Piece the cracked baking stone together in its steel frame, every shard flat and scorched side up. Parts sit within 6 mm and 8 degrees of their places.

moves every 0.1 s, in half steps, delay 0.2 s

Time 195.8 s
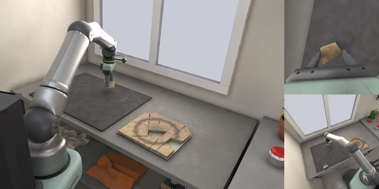C528 R464657575500600500481500402071e444567495

R556498410499552501500
R559498410499554499500
R559498410499554499500
R556500410500552500500
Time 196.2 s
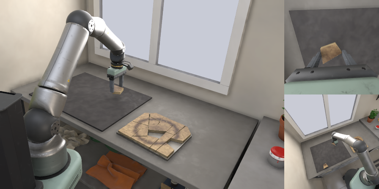C528 R475656558500600500448500414071e447555483

R557500411500552500500
R557498411500554500500
R556498410499554501500
R556500410499552501500
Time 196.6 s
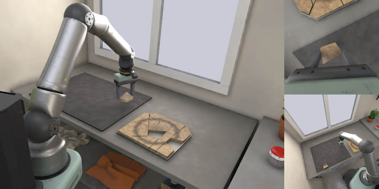C528 R489656535500600500415500447071e448547474

R557500411499552499500
R557500411499552499500
R557498411500552500500
R559500410500554500500
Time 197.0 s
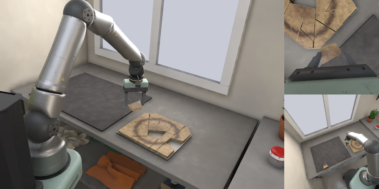C528 R502656515500600500401500485071e450543466

R556500410500554500500
R555502411499552499500e522494476
R553506419499548499500
R547510426500542500500
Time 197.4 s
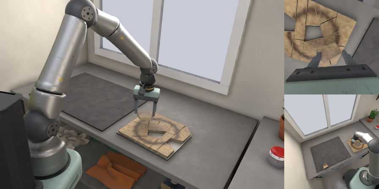C528 R514656495500600501403500526071e453541461

R536516443500534500500
R527524459500524500500
R515526478499512499500
R505520491499504499500
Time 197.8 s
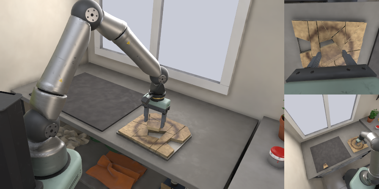C528 R524659481500600500415500553071e458541458

R499512499
R500504500500500500500
hold
hold
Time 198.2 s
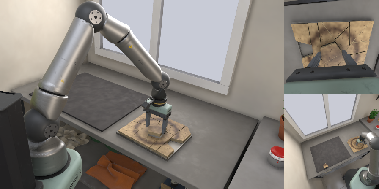C528 R525663479500600500417500556071e461543460

hold
R500502500
R499504499
R499508499
R499510499
R500510500
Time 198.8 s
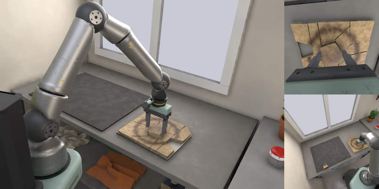C528 R525664479500600500417500556071e461544460

R500510500
R500510500
R500510500
R500506500
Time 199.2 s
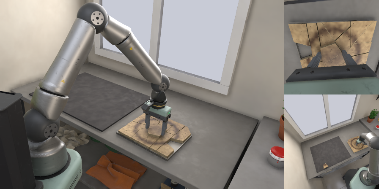C528 R525666479500600500417500556071e462544461

hold
hold
R500500500500500500510
R500500500500500500506
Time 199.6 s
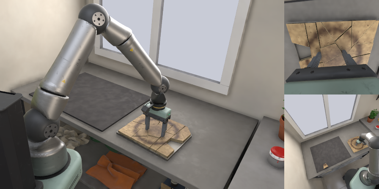C528 R525668479500600500417500556071e463545461

hold
hold
R500498500
R500488500
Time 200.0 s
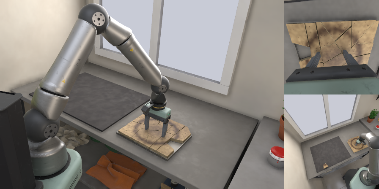C528 R525668479500600500417500556077e463545461

R500472500
R486454506500494500500
R467444515500488500500
R442450528500482500500
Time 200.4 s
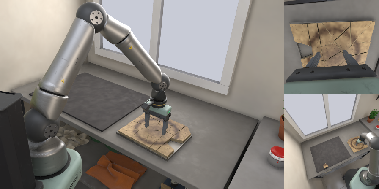C528 R524663479500600500417500555077e461544460

R421464539500474500500
R410480545499468501500
R406490546499466501500
R404498548500466500500
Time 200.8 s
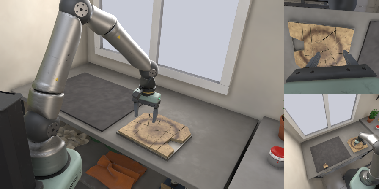C528 R510654486501600500409501541077e450537454

R404500548500468500500
R404500548501468501500
R406500546500466503500
R404500545499466501500
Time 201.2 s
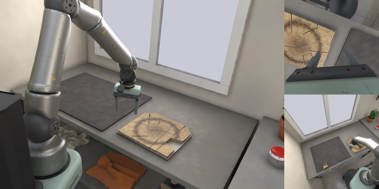C528 R492653495501600500402501520077e441534451

R404500548500468500500
R404500548500468500500
R406500546500466500500
R404500548501466501500
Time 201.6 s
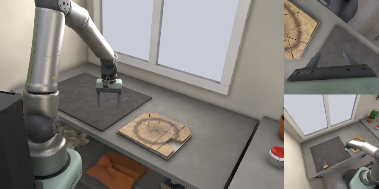C528 R468653507501600500400501491077e434532450

R403500546501468501500
R404500548499468501500
R404500548499466501500e484508520
R406500546501466501500
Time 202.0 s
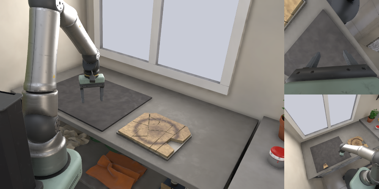C528 R447653517500600500406500466077e429533452

R406500546501468501500
R403500546500468500500
R404500548500468500500
R404500548501466501500
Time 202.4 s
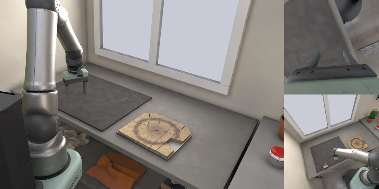C528 R426653527500600500418500443077e424535458

R406502546501466501500
R412506542500470500500
R421510539500474500500
R439516531500478500500
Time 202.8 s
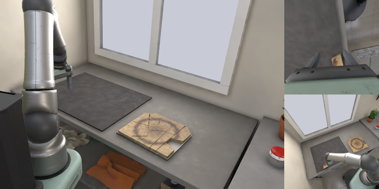C528 R405653538500600500434500425077e418539465

R456522522501484501500
R475524512501492501500
R492520503
R500512500
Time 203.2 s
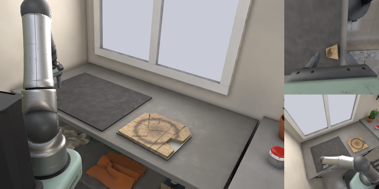C528 R393657544500600500446500416077e412544473

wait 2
R500500500
R500502500500500500487
R500510500
R503518500500502500500
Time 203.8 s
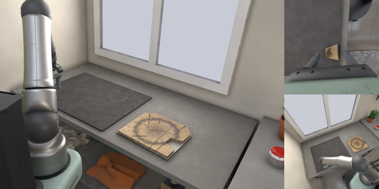C528 R392659544500600500446500416077e412546474

R503526500
R500530500
R500526500
R500518500
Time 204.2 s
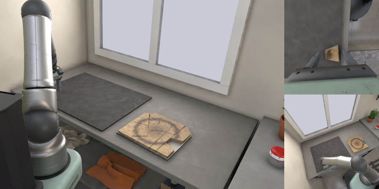C528 R393663544500600500446500416064e411547476

R500510500
hold
hold
R500498500500500500460
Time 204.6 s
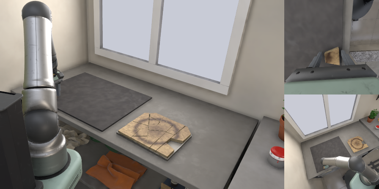C528 R393667544500600500446500416064e411549478

R500500500500500500460
R500500500500500500460
R500500500500500500490
R500498500500500500490
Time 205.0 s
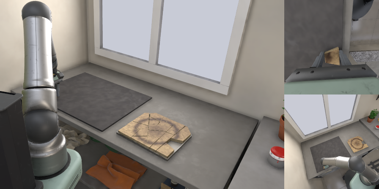C528 R393667544500600500446500416050e411549478

R500488500500500500490
R503472500e511488488
R518460492500496500500e522478476
R539454481500490500500
R562462468500484500500
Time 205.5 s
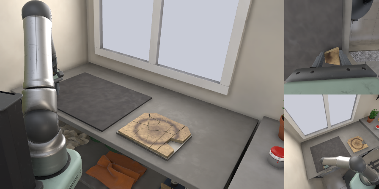C528 R393664544500600500446500416050e412547477

R583478457500478500500
R594490454499474501500
R596494452497474500500
R594498451499474499500
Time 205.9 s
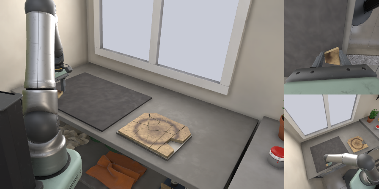C528 R406657537500600501456501410050e419541468

R594500451500474500500
R594500454500474500500
R594500454499474499500
R596500452499474499500
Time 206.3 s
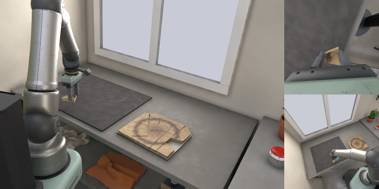C528 R427656527500600500475500403050e428536460

R596498452500474500500
R596500452500474500500
R596500452500474500500
R596500452500474500500
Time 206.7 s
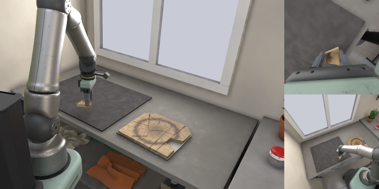C528 R448656516500600500495500400050e435534453

R594500454499474499500
R594498454499474499500
R594498454500474500500
R596500452500474500500
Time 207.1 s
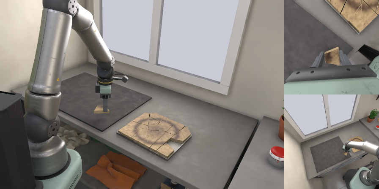C528 R469656505500600500515500401050e441533449

R596500452500474500500
R596500452500472500500e543506486
R594500451501474499500e545508484
R594500454500474497500
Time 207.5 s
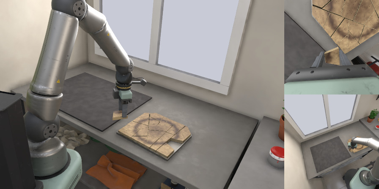C528 R490656495499600500534500406050e449534446

R594500454499474499500
R596500452500474500500
R594500451500474500500
R594500454499474499500
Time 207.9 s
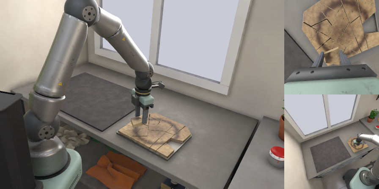C528 R508656486500600500550500414050e459536444

R594502454499474499500
R587506455500476500500
R578510460500478500500
R563516471501484499500
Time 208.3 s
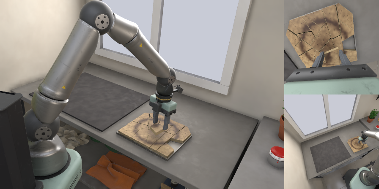C528 R532657474500600500568500427050e470541441

R543524480501488499500
R522526488
R508522497
R501512499
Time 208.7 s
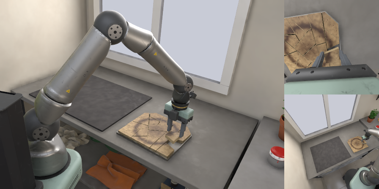C528 R545659467500600500577501436050e480546439

hold
hold
hold
R499500501
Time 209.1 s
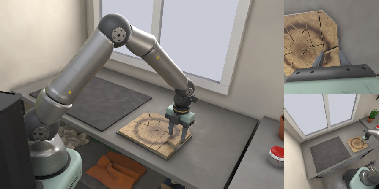C528 R547663466500600500578500437050e482548439

R499502501
R500506500
R500508500
R500510500
R500510500
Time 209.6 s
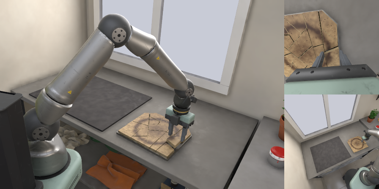C528 R547664466500600500578500437050e482548439

R500510500
R500510500
R500508500
R500504500
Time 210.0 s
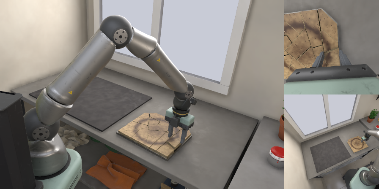C528 R547667466500600500578500437050e483549440

hold
R500500500
hold
R500500500500500500510
R500500500500500500506
hold
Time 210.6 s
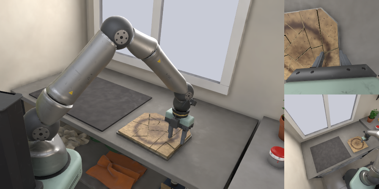C528 R547668466500600500578500437050e484550440

hold
R500494500
R500478500
R499458501
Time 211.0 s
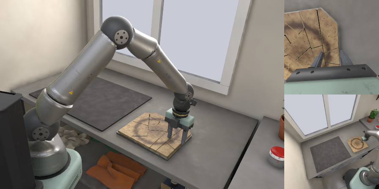C528 R547668466500600500578500437056e484550440

R496436502
R489418503
R475404507
R458404510
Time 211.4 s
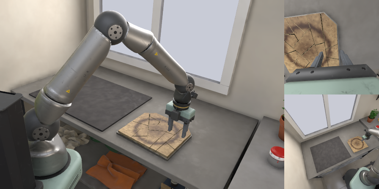C528 R546659467500600500578500437056e479546439

R440412515
R431424518
R429436518
R436446517499500501500
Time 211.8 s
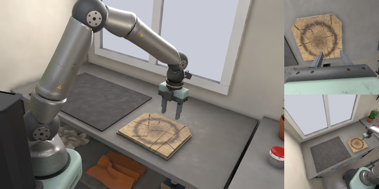C528 R538638469500600501578500437056e465537435

R445456515
R458468510
R472478507
R485486505
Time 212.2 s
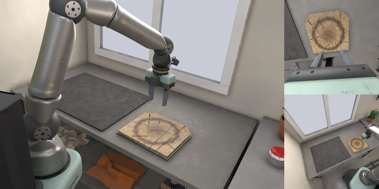C528 R522625473500600500578500437056e451531432

R494494503
hold
hold
R500502500500500500540
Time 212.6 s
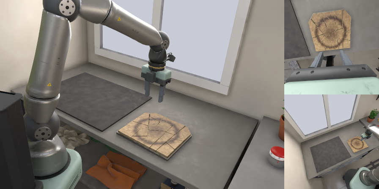C528 R519622474500600500578500437056e447530431

R500502500500500500540
R500500500500500500540
R500500500500500500514
hold
hold
